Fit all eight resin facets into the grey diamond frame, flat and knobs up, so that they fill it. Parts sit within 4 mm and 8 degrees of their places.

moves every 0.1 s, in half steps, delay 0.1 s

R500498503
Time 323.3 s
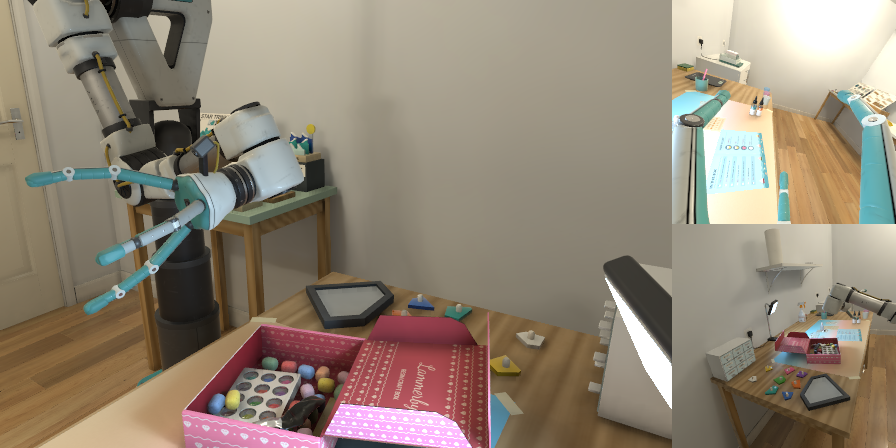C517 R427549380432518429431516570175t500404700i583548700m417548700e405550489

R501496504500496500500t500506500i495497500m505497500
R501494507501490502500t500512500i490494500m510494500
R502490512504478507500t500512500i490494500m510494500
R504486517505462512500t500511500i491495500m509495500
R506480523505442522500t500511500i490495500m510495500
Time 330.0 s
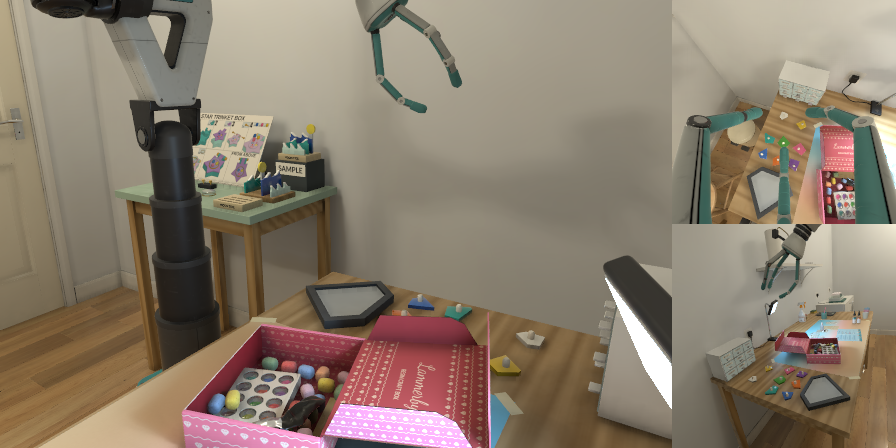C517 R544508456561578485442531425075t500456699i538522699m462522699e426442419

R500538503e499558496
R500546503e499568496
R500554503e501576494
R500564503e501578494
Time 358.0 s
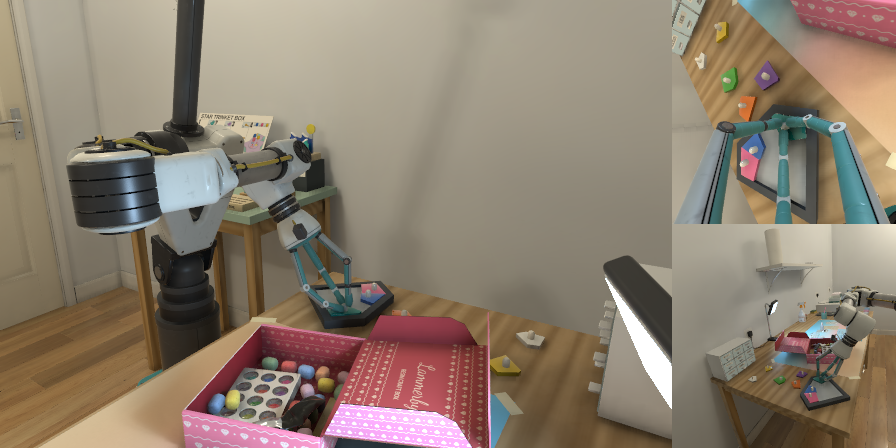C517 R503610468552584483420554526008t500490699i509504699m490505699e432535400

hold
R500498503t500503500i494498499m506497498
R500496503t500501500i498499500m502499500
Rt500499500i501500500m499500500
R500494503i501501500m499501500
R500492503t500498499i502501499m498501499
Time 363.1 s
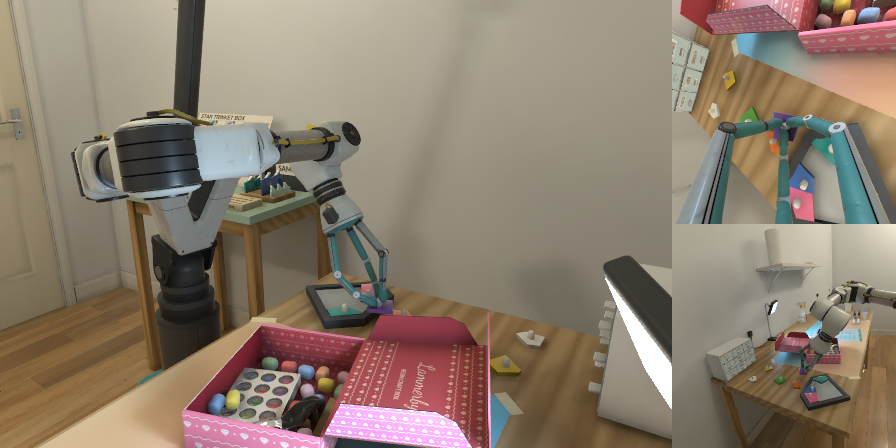C517 R519602460544585470429553546008t500491699i509505699m490505699e441527406

R463498578501356502500t500505499i493495498m508497497e393534441
R469496575501360502500e415540454
R475494573501366502500e446552470
R481496571501368502500e479564484
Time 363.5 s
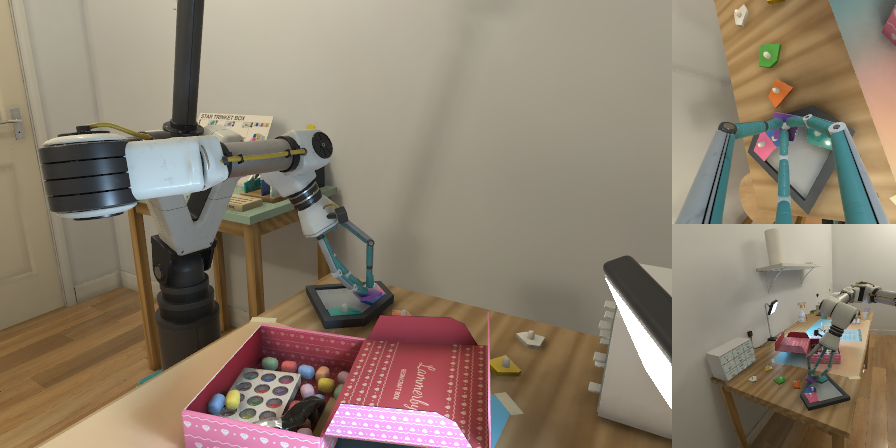C517 R513602475550586510416551482008t500491699i510505700m491505699e424531397

R485494567502378499500
R487496560502392499500i491496496m507496497
R489502549502416499500
R491512533502444499500
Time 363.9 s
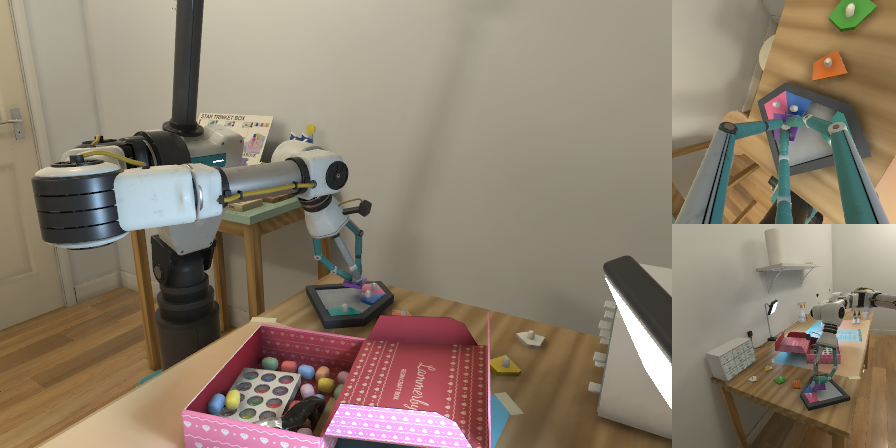C517 R509602487532587538445550433008t500491700i510504700m491505699e424540396

R494522521502468499500
R498526510
R498524504
R500516503
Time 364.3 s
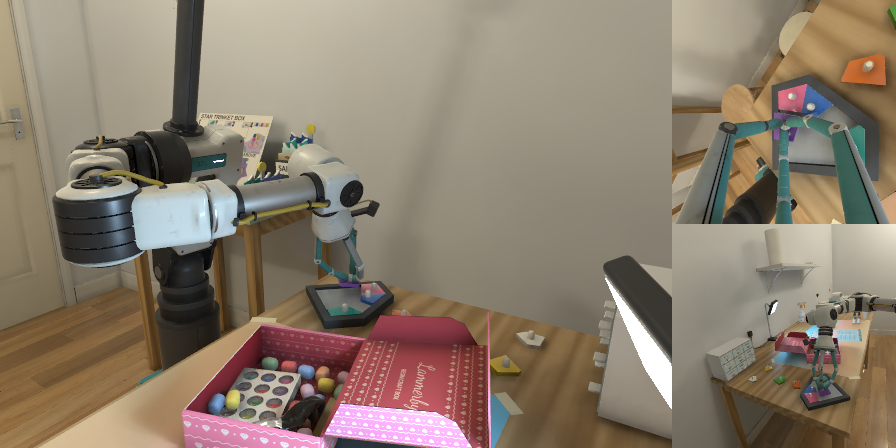C517 R507605491522586546463551422008t500491700i510505699m490505699e427545397

hold
R500502503
hold
hold
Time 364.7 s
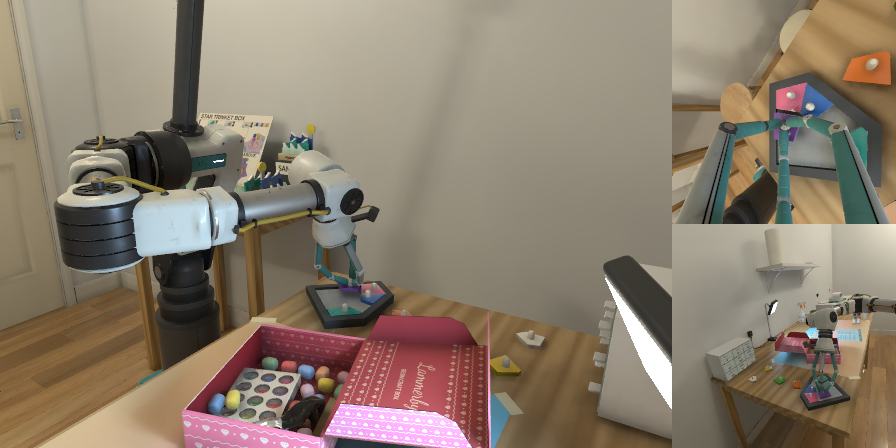C517 R507607491522586546464551422008t500491700i510505699m490505699e427547397

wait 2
R498498504499502498500
R497500505497504497500
R495506504
R497512505499504498500
R501512504
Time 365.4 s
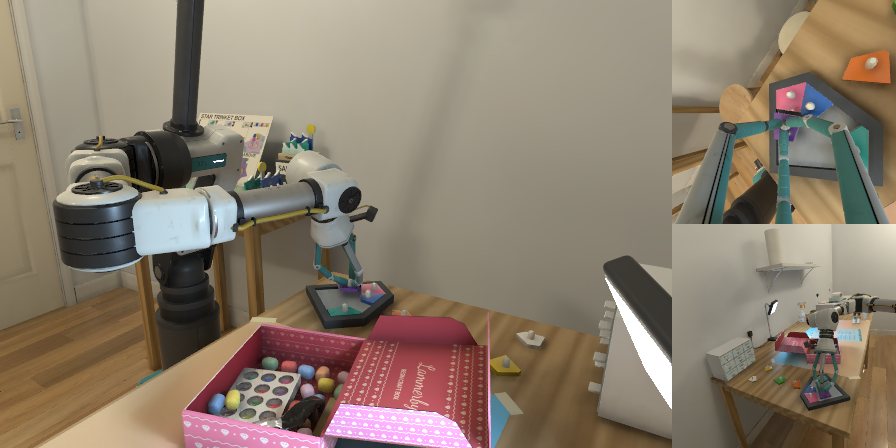C517 R507607492523586545463551422008t500491700i510505699m490505699e427546397

R505508506
R506504508
R508502506
R505502506
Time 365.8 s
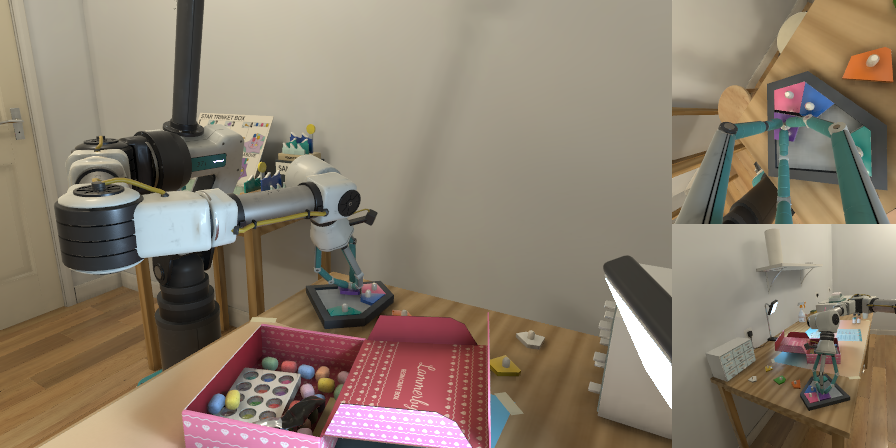C517 R508609492524586545462551423008t500491700i510505699m490505699e427547397

R504502505
R501502504
hold
hold
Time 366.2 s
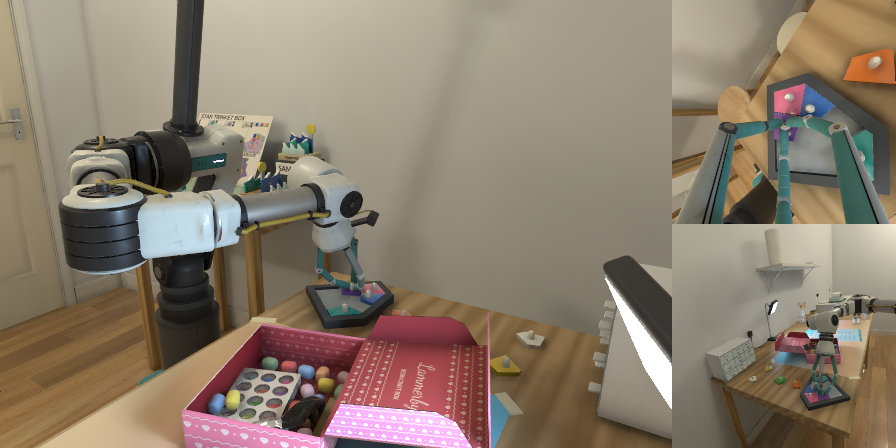C517 R508610492524586545462551423008t500491700i510505699m490505699e428548397

hold
Rt500502499i496498499m504498499
R500496503t500499500i499500500m500500501
Ri501500500m499501500
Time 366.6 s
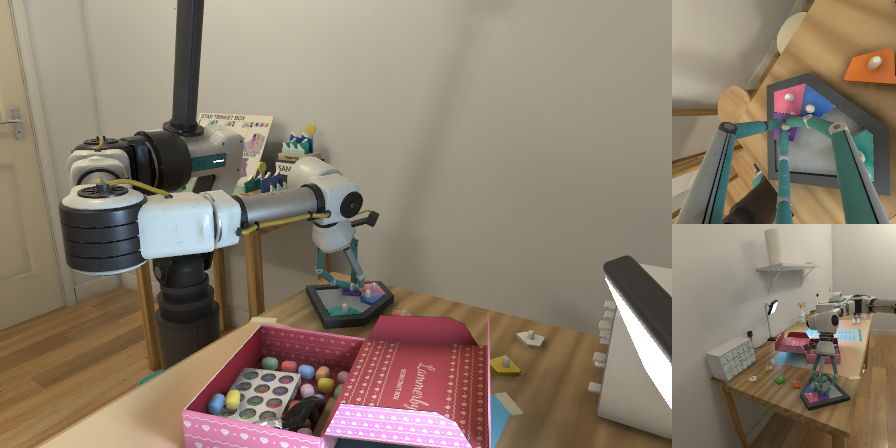C517 R508610492524586545462551423008t500491700i510505700m490505699e428548397

R500494503t500498500i501501500m499501500
R500492503t500498500i502501499m498501499
R500488503t500497500i502501500m498501500
R500482503t500494500i504503500m495503500
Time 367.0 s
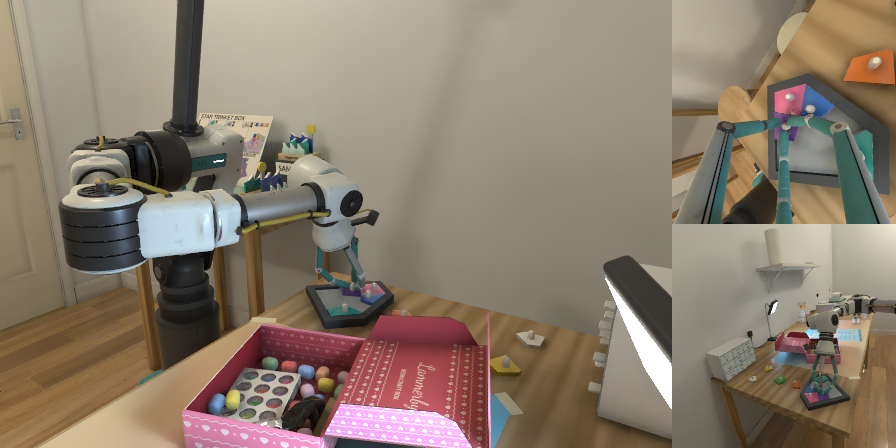C517 R508609492524586545462551423013t500489700i512506699m489506699e428547397

R500478503i503502500m497502500
R505474496500506500500i502502500e496480498
R511474488498516501500e495474497
R527480470497536503500
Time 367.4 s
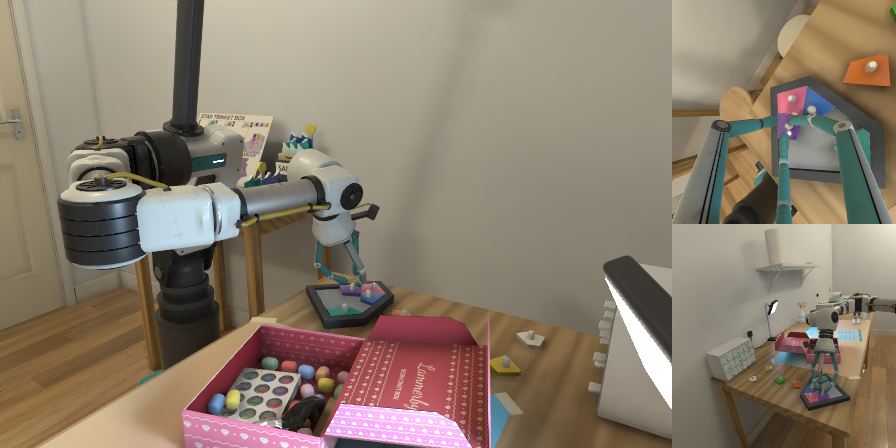C517 R509606492525586545461551423021t500483700i515508700m485509699e428546397

R544486453497556503500
R566492429495582504500
R582494411494604505500
R596496396495620507500
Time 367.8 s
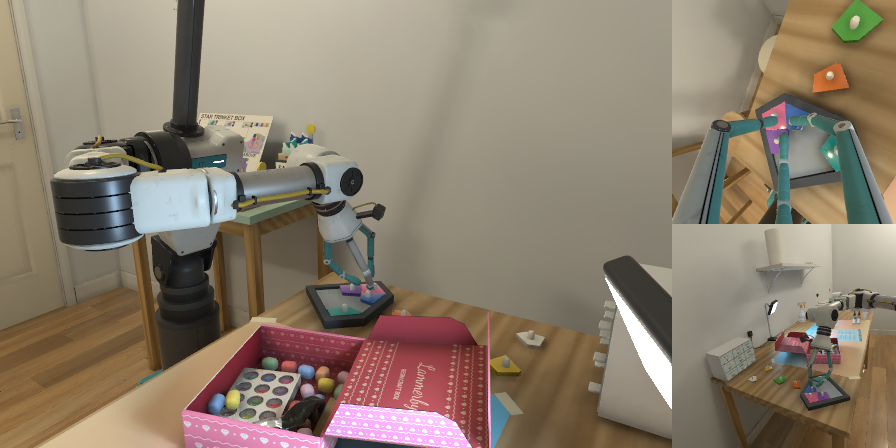C517 R517604483535587533438549439022t500483700i515508700m485509699e427540397

R605496389496630508500e548432536
R613496385498634507500
R616494383498636507500
R619494380499638508500
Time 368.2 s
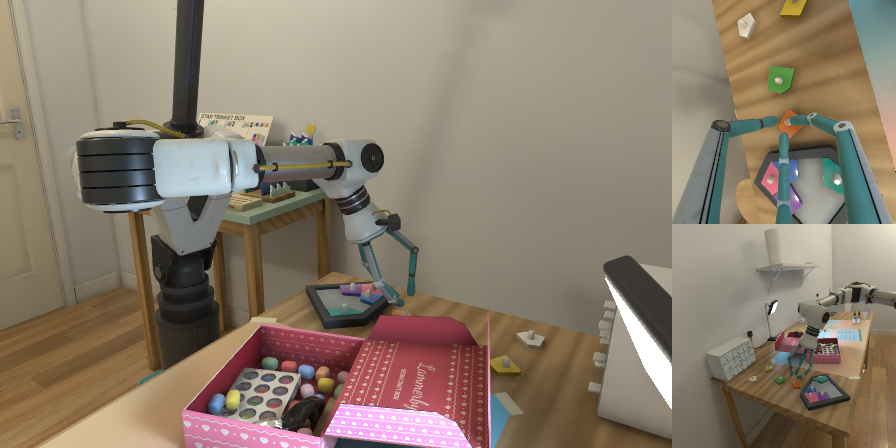C517 R534604463544590503410544493022t500483700i515509700m485509699e434529402

R620494379501638507500
R618496383502636506500
R614494387504630505500
R601500400504616505500
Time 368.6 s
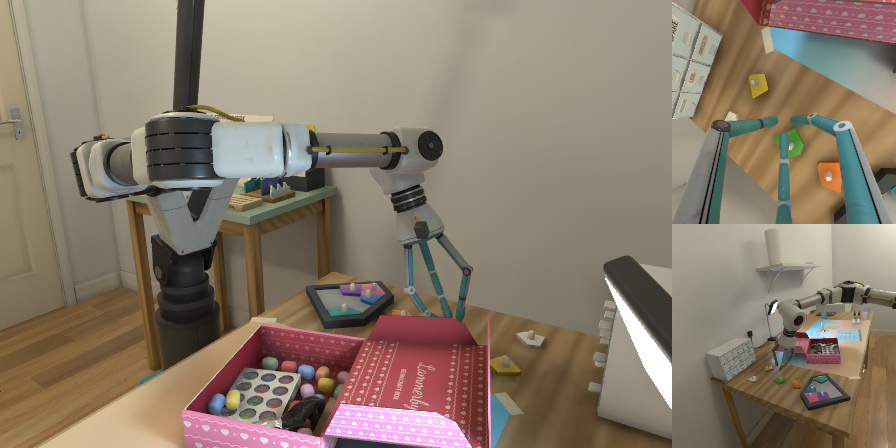C517 R552604441531592476427539556022t500483700i515509700m485509699e450526414

R586504413504600502500
R563508435503576500500
R542508454502554499500
R524506475
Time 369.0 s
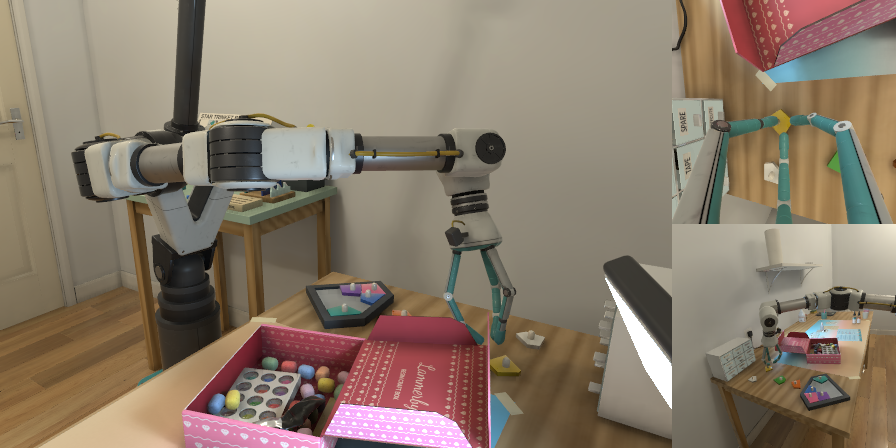C517 R564605427513593467465536587022t500483700i515508700m485509699e466530431

hold
R503500497499506498500
hold
hold
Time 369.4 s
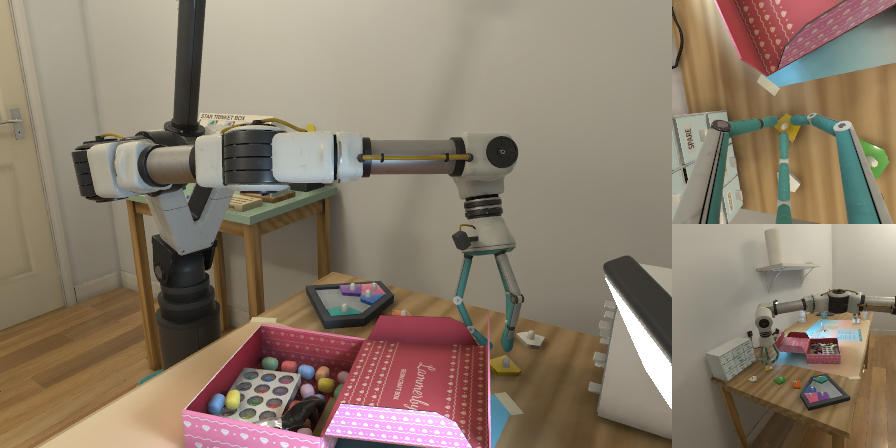C517 R566606424510593466474536590022t500483700i515509700m485509699e470532436

hold
hold
R505508503
R513520503
R517530504
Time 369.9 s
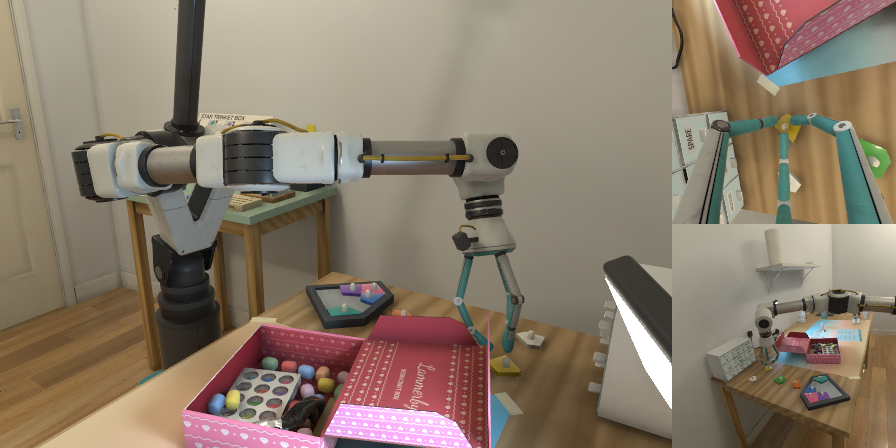C517 R567606424510593466474536590022t500483700i515509700m485509699e470532437

R515534503
R511530504
R507522502t500503500i497499500m502499500
R503514503500500500500t500505500i496498500m504498500
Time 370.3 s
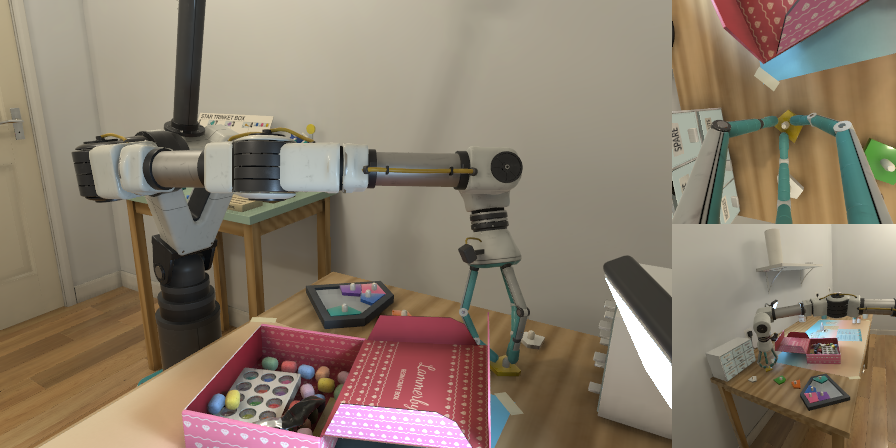C517 R569612424510593466474536590022t500483700i515508700m485509699e472536440

R500510503t500505500i496498500
Rt500505500i496497500m504498500
Rt500505500i496498500m504498500
Rt500501500i500501501
